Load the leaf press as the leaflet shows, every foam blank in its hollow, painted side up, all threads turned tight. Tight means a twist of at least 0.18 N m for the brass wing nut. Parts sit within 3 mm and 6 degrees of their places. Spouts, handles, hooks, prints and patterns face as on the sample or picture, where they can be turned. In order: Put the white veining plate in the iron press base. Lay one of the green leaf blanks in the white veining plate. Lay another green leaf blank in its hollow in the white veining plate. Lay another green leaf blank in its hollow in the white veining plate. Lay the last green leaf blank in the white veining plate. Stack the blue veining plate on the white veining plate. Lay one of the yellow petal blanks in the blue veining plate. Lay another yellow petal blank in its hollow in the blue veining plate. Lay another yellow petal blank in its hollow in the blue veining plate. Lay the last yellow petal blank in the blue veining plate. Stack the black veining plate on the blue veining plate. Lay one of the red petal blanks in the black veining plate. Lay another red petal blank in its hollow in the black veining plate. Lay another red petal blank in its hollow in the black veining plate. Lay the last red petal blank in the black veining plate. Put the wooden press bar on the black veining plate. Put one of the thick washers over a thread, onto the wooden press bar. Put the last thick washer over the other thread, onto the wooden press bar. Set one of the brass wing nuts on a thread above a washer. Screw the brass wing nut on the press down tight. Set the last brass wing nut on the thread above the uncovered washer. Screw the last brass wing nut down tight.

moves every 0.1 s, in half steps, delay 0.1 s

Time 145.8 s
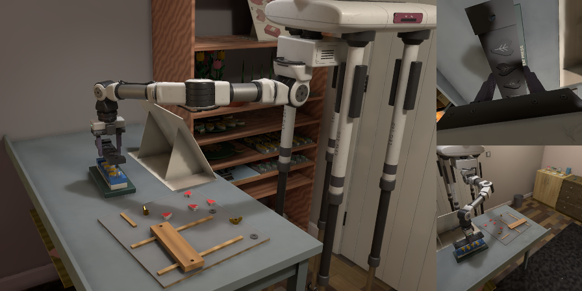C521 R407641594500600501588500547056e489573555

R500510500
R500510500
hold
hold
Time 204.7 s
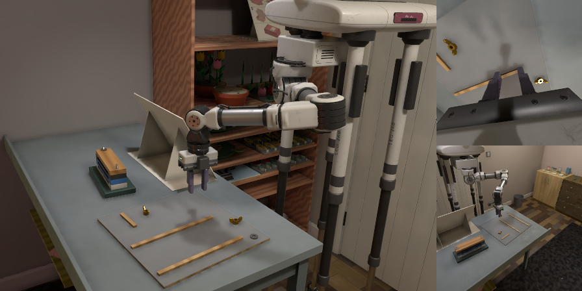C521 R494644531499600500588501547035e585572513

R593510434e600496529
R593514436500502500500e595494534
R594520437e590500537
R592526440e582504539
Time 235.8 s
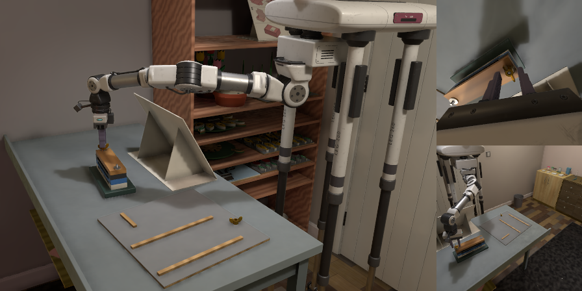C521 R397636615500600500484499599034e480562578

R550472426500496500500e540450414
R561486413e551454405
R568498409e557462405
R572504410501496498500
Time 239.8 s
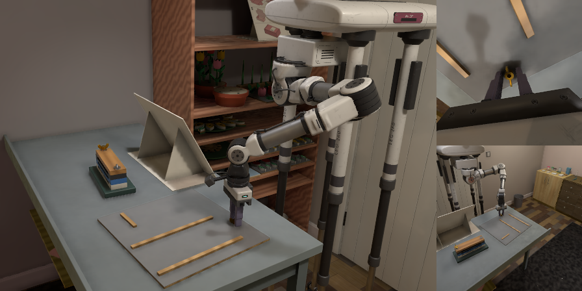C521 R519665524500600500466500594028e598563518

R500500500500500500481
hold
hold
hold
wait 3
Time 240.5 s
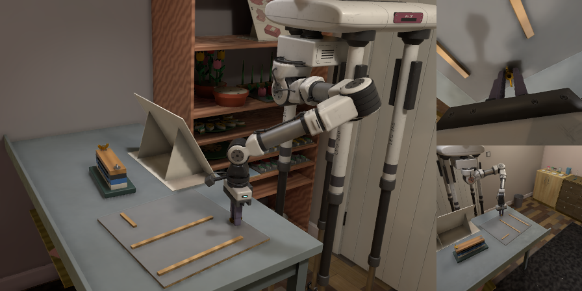C521 R519665524500600500466500594018e598563518

hold
R500476500500502500500
R496450501500504500500
R478428512500512500500e489452507
R454422522500522500500e467452500
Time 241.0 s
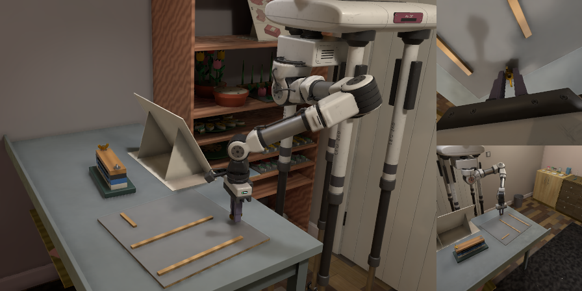C521 R518658524500600500468500595017e599557519

R428430534500528500500e439468488
R414448542502530500500e421486481
R404462546500530500500e406494478
R402472547500532500500e401500481
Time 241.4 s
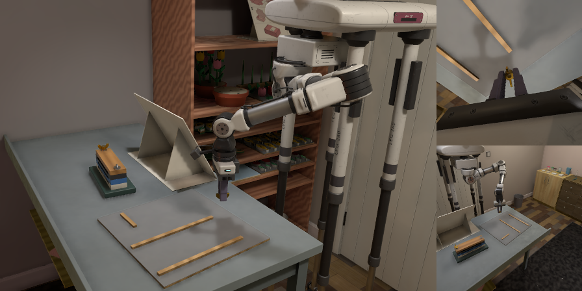C521 R506646530500600500485500599017e589553517

R401478547500532500500e395506485
R399482548500532502500e393508492
R399486548500534502500e392510498
R399486548500534500500e392512504
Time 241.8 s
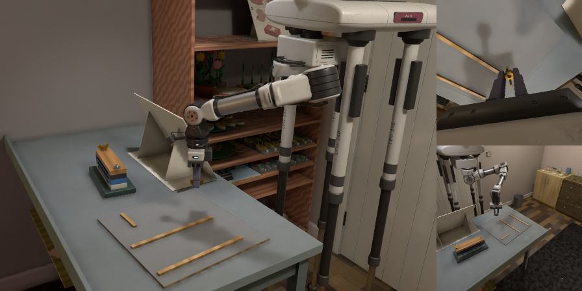C521 R485641540500600500507500600017e567553514

R399486548500534500500e393514510
R397486550500534502500e395512518
R399486550500532502500e399514523
R399486550500532500500e398516530
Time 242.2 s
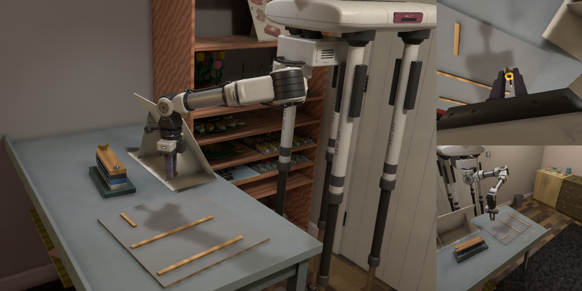C521 R465638551500600500531500595017e545556516

R399486548500532500500e402516535
R397488548500532502500e403514543
R399488548499532502500e407514548
R399492550499532502500e408518554
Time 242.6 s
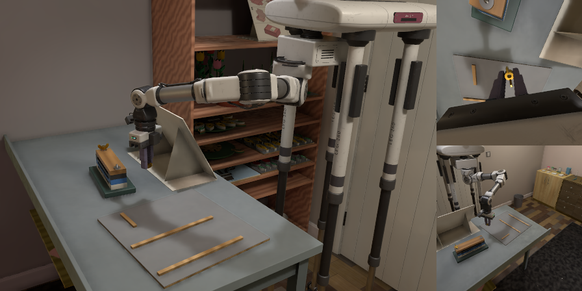C521 R441635562500600501555499584017e519560526

R402496547500528500500e414520559
R410502543500526500500e420520561
R432514533500520502500
R456522521500514502500
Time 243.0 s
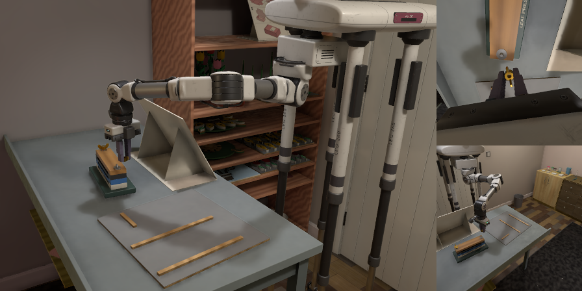C521 R424635571501600501569499573017e506563535

R479516507
R494506501
hold
hold
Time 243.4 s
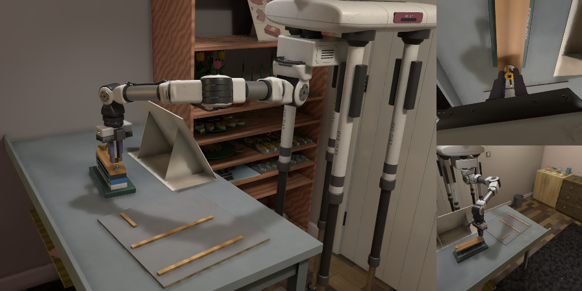C521 R418638574500600501573499568017e501566539

hold
R500502500
R502504500
R502506500
R500510498
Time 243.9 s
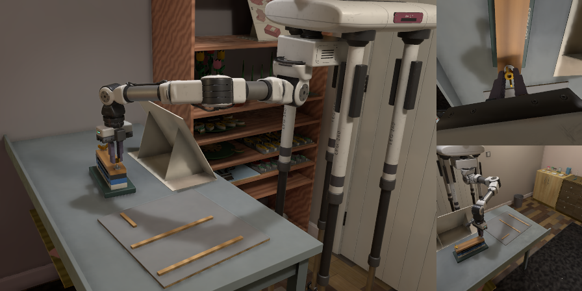C521 R418638574500600501573499568017e501566539

R500512500
R500512500
R500510502
R500506500
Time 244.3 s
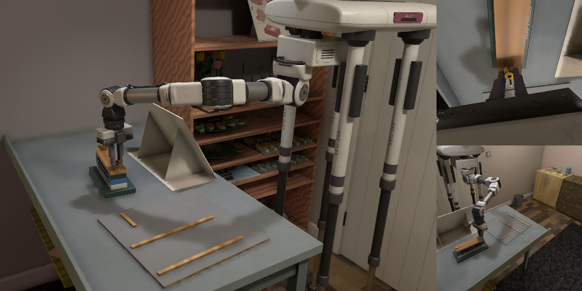C521 R418640574500600501573500568017e501568539

hold
hold
R500500500498538500500e500502500
R500502500498578500500e500502500
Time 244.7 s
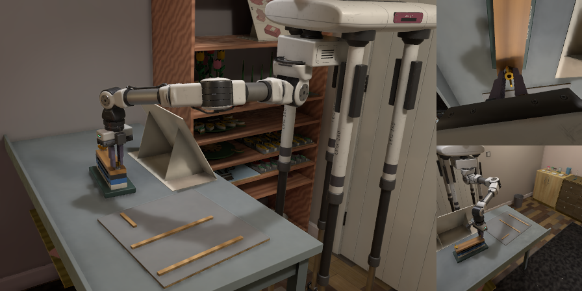C521 R418641574500600501573499568017e501568539

R500502500500598500500
R500500498500598500500e501508498
R500500498500598500500
R500500498500598500500e503504497
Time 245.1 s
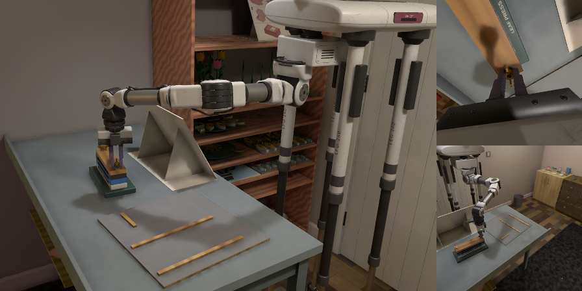C521 R418641574500600500599500514017e501570539

R500500498500598500500
R500500498500598500500e498504500
R500500498500598500500
R498498499500592500500e500502500
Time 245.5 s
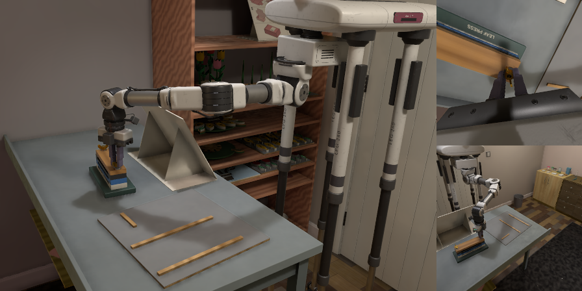C521 R418641574500600500585500448017e501571538

R498498499500560500500
R498498499500526500500
hold
hold
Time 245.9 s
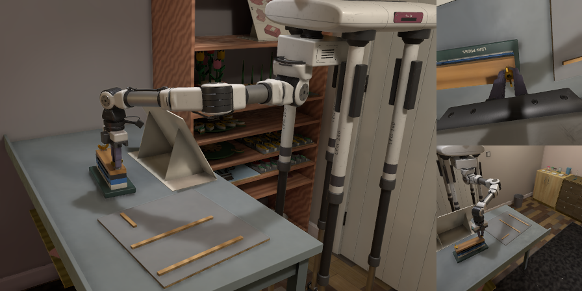C521 R418641574500600500554500416017e501572538

R500500500500500500500
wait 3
R500500500500500500529
R500500500500498500500
R498498499
hold
hold
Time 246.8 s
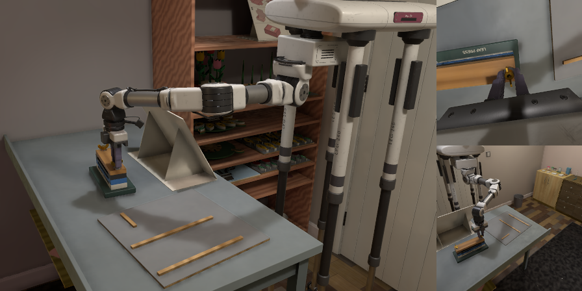C521 R418641573500600500554500416028e501572538

hold
hold
hold
R512488499495488495500
R524478496491474490500
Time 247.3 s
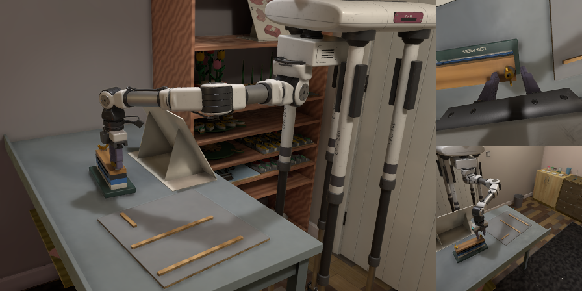C521 R418641573500600500554500416046e501572539

R533478500494468485500
R539490501496468484500
R537498493495468487500e509488494
R533498482491468490500e509484494
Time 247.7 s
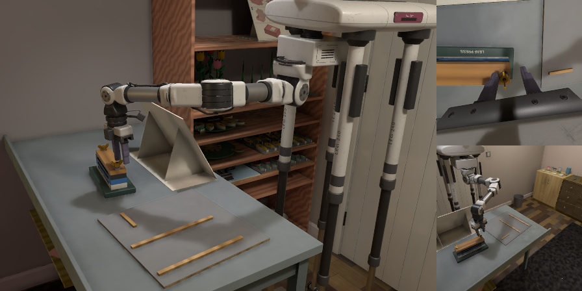C521 R424638573509600497569491428046e501569539

R522498474488468493500e505488497
R511498468487468497500e502488500
R495500470486468503500
R482500476490466509500
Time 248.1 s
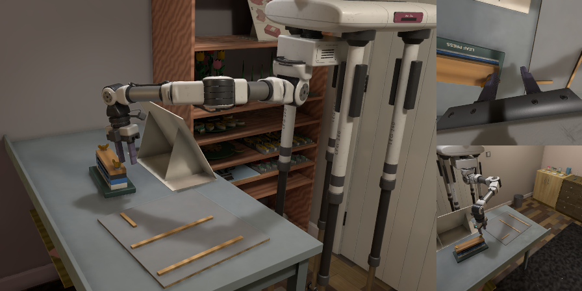C521 R429637569515599493583483447047e503566538

R472502488493466512500
R467504502497468513500
R467504516503470512500
R472504528507468513500
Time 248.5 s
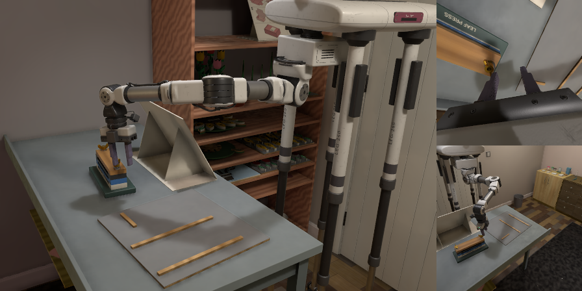C521 R424638567510599491595488471046e501567539

R481504538510468508500e495506505
R492502543513470503500e495502505
R507500544514470499500
R518498541513470495500
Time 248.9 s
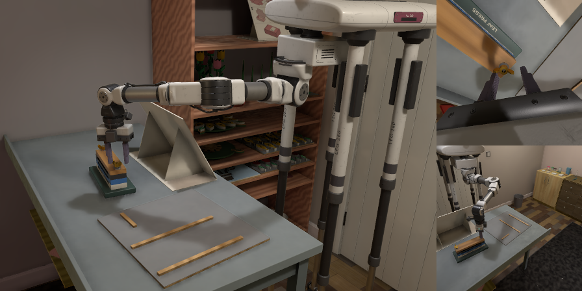C521 R420638573506600499599494490046e500568540

R528498530510468489500
R535498516505468486500
R535498501499468486500
R532498488493468487500
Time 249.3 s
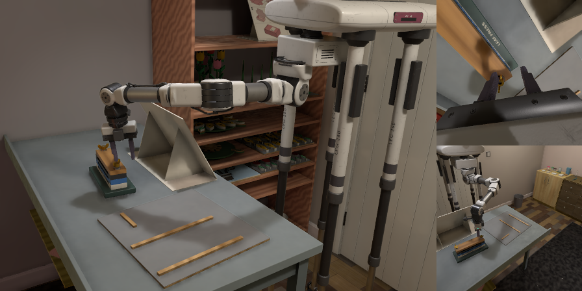C521 R425638579511599508599488512047e501569539

R521498478489468490500e502480500
R510500473486468495500e504480499
R493502471486468501500e500486502
R481504474487468505500
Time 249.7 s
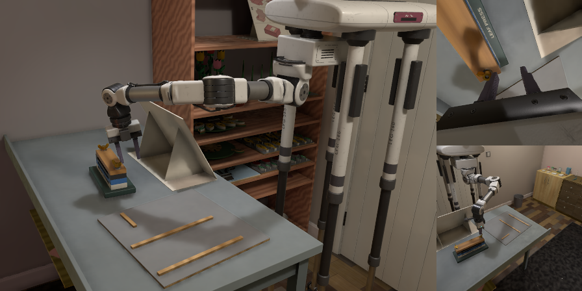C521 R430638576516599504592483535046e503566538

R469504483492468510500
R461502493495468514500
R458502506501468514500
R460502522505468513500
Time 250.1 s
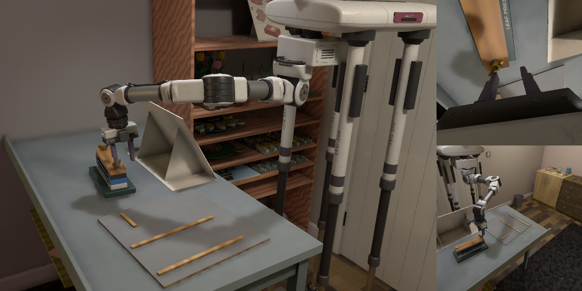C521 R425638572510600501582491556046e502566539

R471502534511468510500e493504506
R481498540512470505500
R494498541513470501500
R508498539513470495500
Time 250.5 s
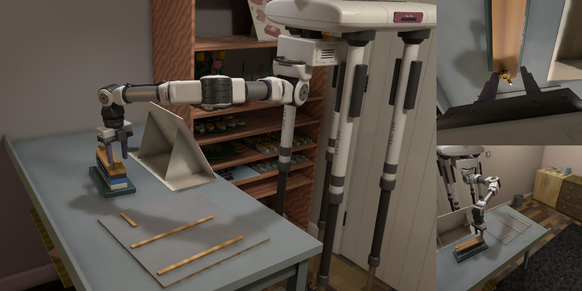C521 R418638578502600508568492573047e500567540

R520498530510468491500
R528498520507468486500
R531498507500468485500e509490494
R527500491497468486500e505484497
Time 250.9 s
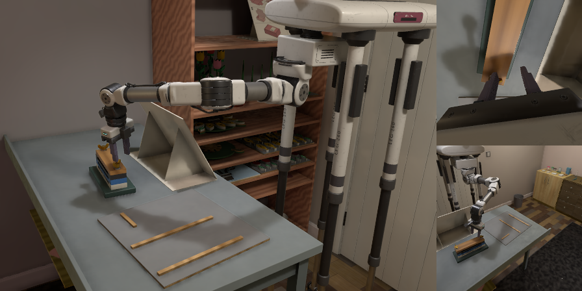C521 R422638584506598516547483587047e501567539

R521502478491468490500
R511502468488466493500
R496502466487468499500
R481504466486468503500
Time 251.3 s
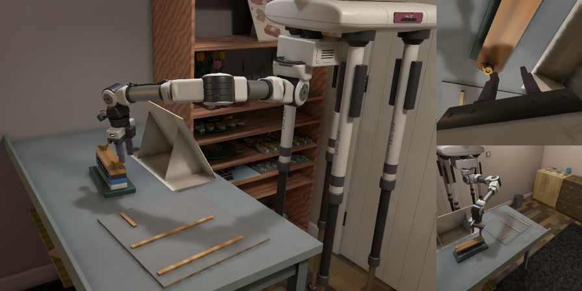C521 R425638581509599513528485595046e502565538

R469504468488468509500
R460502479493468512500
R456500497497470513500e492494510
R455500509503470514500e490496511
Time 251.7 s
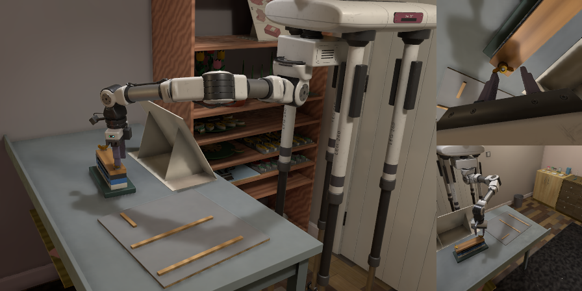C521 R420639575502600507506493600046e502564539

R464498521507470513500
R475498531512468507500
R488498536513468503500
R499498535514468497500
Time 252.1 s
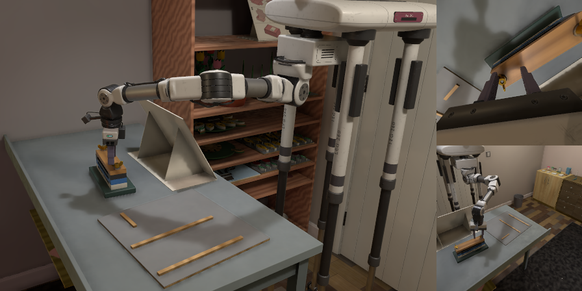C521 R412638579492599511481487597047e500564541

R514498530513468493500
R523498519510468489500e503492497
R530502503503468487500
R529502491497468486500
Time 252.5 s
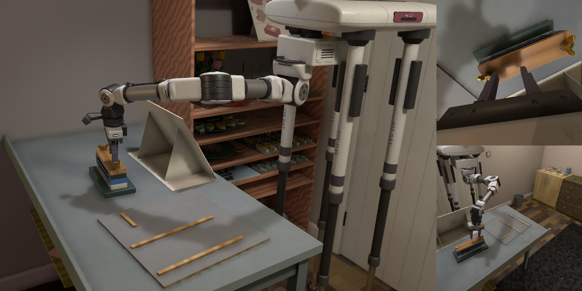C521 R414638584493598517462482591046e501564540

R523504476493468487500
R517504467489468490500
R507504461488468495500
R497502462487468499500
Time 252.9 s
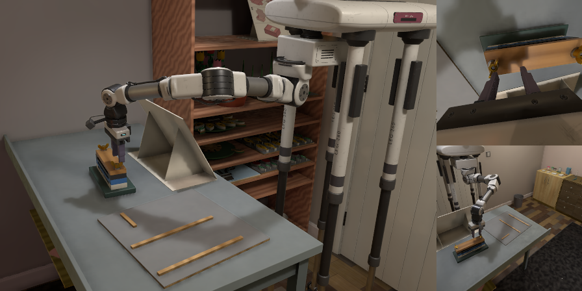C521 R419639581498599512441489580046e502561540

R490500469490468502500e498480507
R489500480493470504500
R493500489497480503500
hold
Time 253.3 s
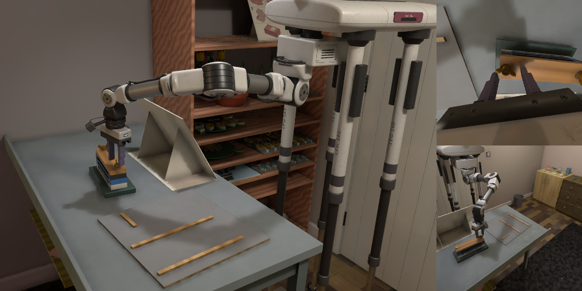C521 R417639575495600504423494564046e502558541

hold
hold
R500502500500486498500
R500504498500472498500
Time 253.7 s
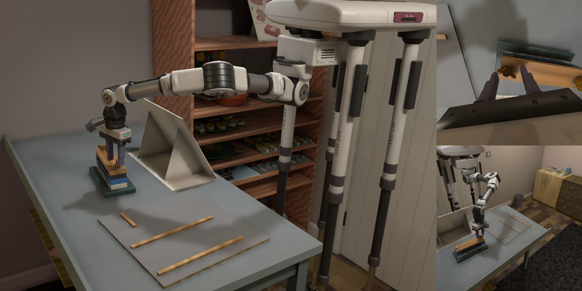C521 R417639574495600504422494563046e502558541

R502504500499464496500
R502504500499464496500
R502504500500464498500e496492507
R501504498500464498500
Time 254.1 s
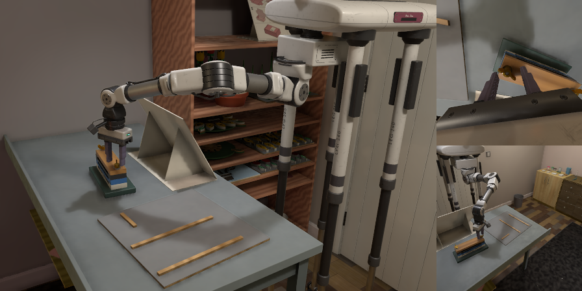C521 R417640574497600503409496541046e501557542

R501504498500464498500
R503504497499464496500
R502504500500464498500
R502504500500464498500e498490507
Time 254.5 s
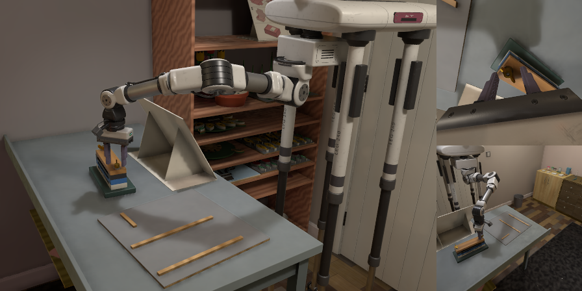C521 R418641574499600501401498516046e500556543

R502504500500464498500
R501504498498466499500
R502504500498478499500
hold
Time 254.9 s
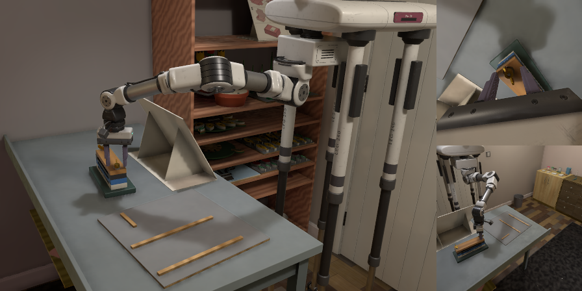C521 R418642574499600501400499494046e500555544

hold
R500500498500500500464
hold
hold
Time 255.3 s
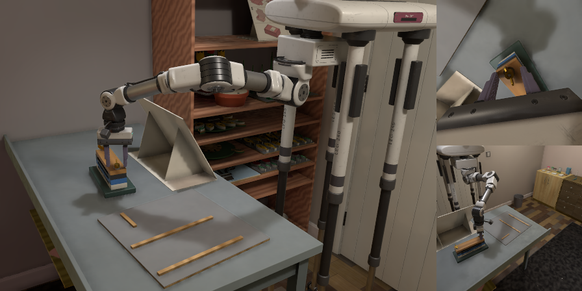C521 R418642573500600500401500490043e500555544

hold
hold
hold
hold
R500500500500500500493
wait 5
R500500500500532500500
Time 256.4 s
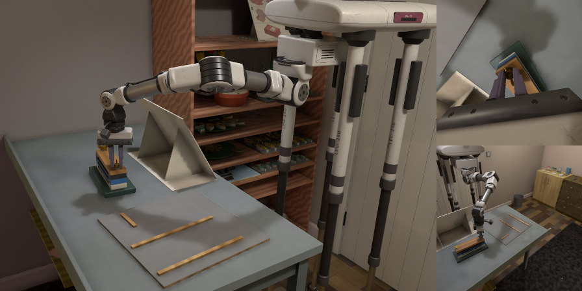C521 R418642573500600500401500490017e500555544

R500500500500562500500e501508496
R500500500502578500500
R500500502500578500500
R500500502500578500500e500514494
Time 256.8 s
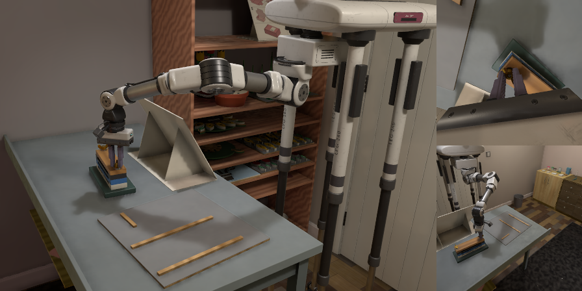C521 R418642573500600500405499531016e500558543

R500500502500578500500
R500500502500578500500e501510496
R502500500500578500500
R502500500500578498500e501506498
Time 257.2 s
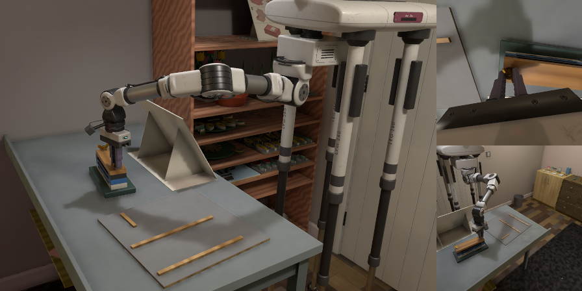C521 R418642573499600500430499572016e500559542

R502500500500580498500
R502500500500580498500
R502500500500578500500e501510496
R502500500500578500500
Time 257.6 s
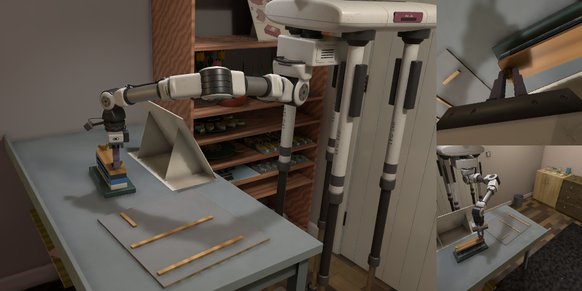C521 R418642574499600500479500598016e500562541

R502500500500578500500
R502500500500578498500e500510498
R502500500500578498500
R502500500500578500500e500506498
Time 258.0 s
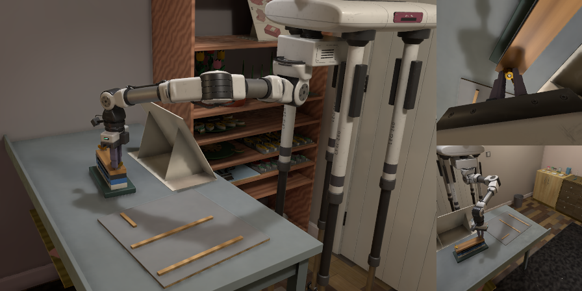C521 R418642574499600500534500594016e501564540

R501500498500578500500
R501500498500580500500
R501500498500580500500e501506498
R501500498500578500500
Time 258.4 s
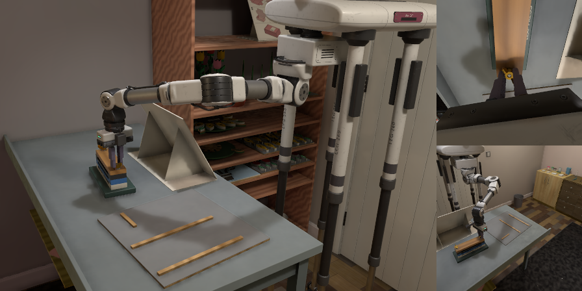C521 R418642574499600501583500556016e501566539

R501500498498578500500
R501500498498578500500e500508498
R500500498498578500500
R500500498500578500500e498504500
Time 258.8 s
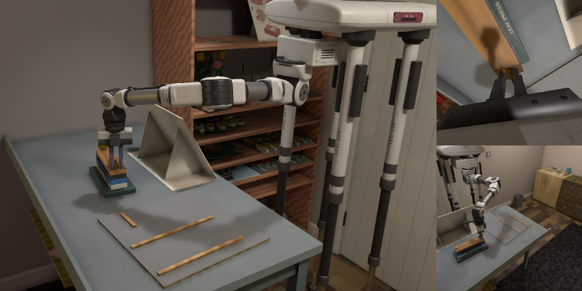C521 R418642574499600501599501511016e501568539

R500502498500580500500
R500502498500580500500
R500502500500576500500e498504500
R500502500500560500500
